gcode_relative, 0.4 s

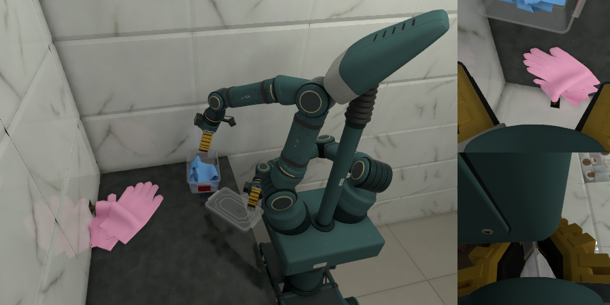R 158 236 16, -85 52 -5, -8 -3 100, 1. L 319 400 265, 16 34 -93, -98 13 -12, 87. Camera -624 519 1003, 74 -18 -65, -22 -97 1

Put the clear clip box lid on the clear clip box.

T1 G91 G1 X5.2 Y12.2 Z57.5 A5.8 B-5.5 C-4.0 S0.2
